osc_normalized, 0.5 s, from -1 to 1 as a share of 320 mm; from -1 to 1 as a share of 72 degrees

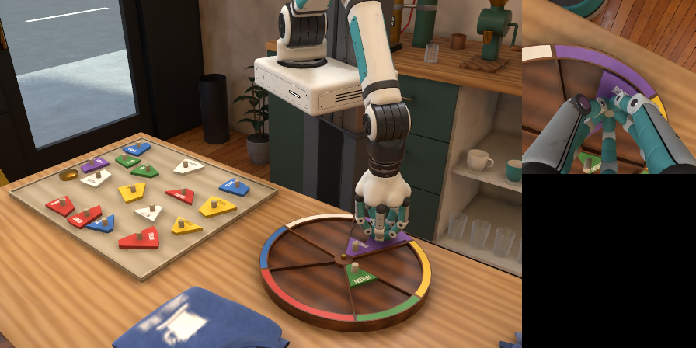R 207 549 46, -6 -1 -100, 15 99 -2, 7, tips 0 -11 147, 11 -3 146, 7 10 147, -7 10 146, -11 -3 147. Base. Camera 803 1179 637, -40 -79 -47, -88 47 -3

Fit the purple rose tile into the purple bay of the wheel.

[-0.007, 0.003, -0.009, 0.009, -0.041, 0.001, 1.00, 0.000, 0.000, 0.000, 0.000, 0.000, 0.000, 0.000, 0.000, 0.000, 0.000, 0.000, 0.000, 0.000, 0.000, 0.000, 0.000, 0.000, 0.000]
